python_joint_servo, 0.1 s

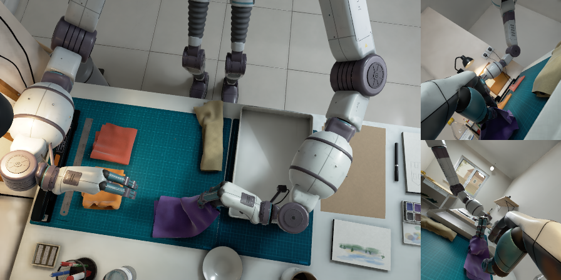R joints 62 26 -14 73 101 -87 -73, 781 -174 168, 4 58 -82, 5 81 58, 49, tips 21 23 153, 30 93 155, 5 93 154. L joints 71 32 -53 65 139 -70 -116, 777 59 96, 17 -74 -66, 33 67 -67, 0, tips 21 -46 154, 30 -64 156, 5 -61 154. Torso joints 466. Base. Camera 871 78 1038, -29 -3 -96, -14 99 1
right.servo_j([1.075, 0.459, -0.249, 1.275, 1.767, -1.514, -1.276])
right.gripper.move(0.049)
right.move_thumb(0.021, 0.023, 0.153)
right.move_index(0.030, 0.093, 0.155)
right.move_middle(0.005, 0.093, 0.154)
left.servo_j([1.241, 0.559, -0.929, 1.132, 2.420, -1.222, -2.018])
left.gripper.move(0.000)
left.move_thumb(0.021, -0.046, 0.154)
left.move_index(0.030, -0.064, 0.156)
left.move_middle(0.005, -0.061, 0.154)
torso.move(0.466)
base.move(0.000, 0.000, 0.000)

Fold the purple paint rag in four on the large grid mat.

right.servo_j([1.053, 0.471, -0.237, 1.286, 1.769, -1.506, -1.279])
right.gripper.move(0.050)
right.move_index(0.030, 0.093, 0.154)
left.servo_j([1.228, 0.589, -0.929, 1.168, 2.411, -1.174, -1.971])
left.move_thumb(0.023, -0.069, 0.147)
left.move_index(0.029, -0.049, 0.150)
left.move_middle(0.006, -0.057, 0.152)
